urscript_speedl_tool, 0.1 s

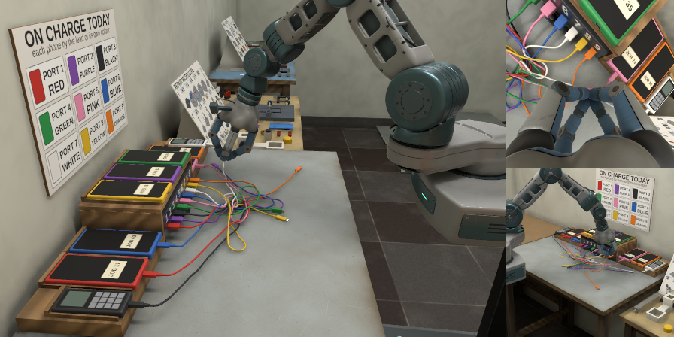R -73 438 1029, -37 93 4, 8 -1 100, 5, tips 0 -13 155, 11 0 155, 0 11 155, -11 0 155. Base. Camera 530, 0 42 91, 100 0 0

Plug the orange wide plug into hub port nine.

speedl(in_tool([-0.058, 0.042, 0.030, -0.13, -0.63, 0.26]), a=5)
rq_move(235)
set_thumb([0.000, 0.000, 0.000])
set_index([0.000, 0.000, 0.000])
set_middle([0.000, 0.000, 0.000])
set_ring([0.000, 0.000, 0.000])
set_base([0.000, 0.000, 0.00])
